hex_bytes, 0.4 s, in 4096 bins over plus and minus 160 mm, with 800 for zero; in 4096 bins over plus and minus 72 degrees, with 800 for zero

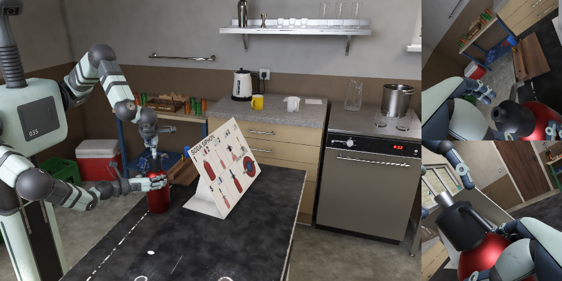R -235 630 1115, 41 14 90, 91 0 -42, 77, tips 14 -3 105, 18 84 106, 4 89 105, -9 90 103. L -229 533 1121, -1 100 1, 20 1 -98, 58, tips 13 -4 104, 20 -75 105, 5 -75 105, -8 -34 55. Base. Camera 788, -1 40 92, 100 2 0

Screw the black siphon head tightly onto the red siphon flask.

8008008008008008003BA8008008008008008008008008008008008007FA8087FC7F77FF2E8464800800800800800800800800800800800800800800800
